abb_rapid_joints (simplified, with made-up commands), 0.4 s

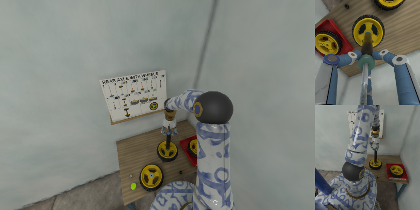R joints 2 29 15 104 -12 48 -32, 510 74 931, 0 -3 -100, 62 79 -2, 26, tips 0 -22 145, 17 10 145, -19 10 145. Torso joints 536. Base. Camera 26 151 1572, 78 0 -63, 0 -100 0
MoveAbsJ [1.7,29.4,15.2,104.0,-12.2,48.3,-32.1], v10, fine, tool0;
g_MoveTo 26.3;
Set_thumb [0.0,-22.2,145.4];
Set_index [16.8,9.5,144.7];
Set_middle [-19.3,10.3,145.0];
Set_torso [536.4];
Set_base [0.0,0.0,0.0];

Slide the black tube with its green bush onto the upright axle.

MoveAbsJ [1.5,30.1,15.0,104.4,-12.5,47.1,-31.8], v20, fine, tool0;
g_MoveTo 11.6;
Set_thumb [-1.0,-0.2,134.4];
Set_index [-4.2,-5.5,131.7];
Set_middle [4.0,-6.7,128.9];
Set_base [0.3,-0.2,0.0];
